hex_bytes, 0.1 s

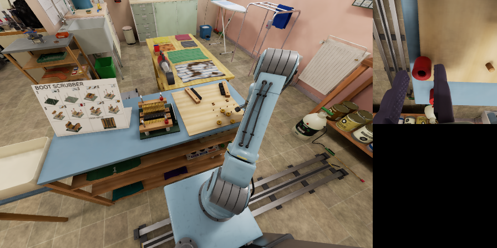R 385 629 574, 0 100 0, -56 0 83, 33. Base. Head -19 52. Camera 665, 0 78 62, 100 0 0

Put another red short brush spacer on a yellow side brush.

7FF7E781C800800800891800800800800800
